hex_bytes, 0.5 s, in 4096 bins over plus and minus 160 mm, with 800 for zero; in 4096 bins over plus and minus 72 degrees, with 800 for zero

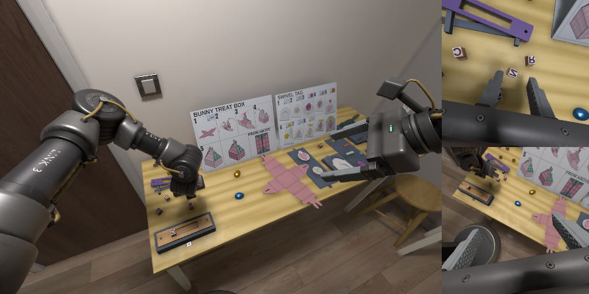R 240 278 259, -47 79 40, 48 -15 86, 110. L -123 636 399, -7 89 45, 95 -8 30, 38. Base. Camera 723, 0 70 71, 100 0 0

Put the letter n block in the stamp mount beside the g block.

8008008008008008000007EA8129227DD82B90FA7C800800800
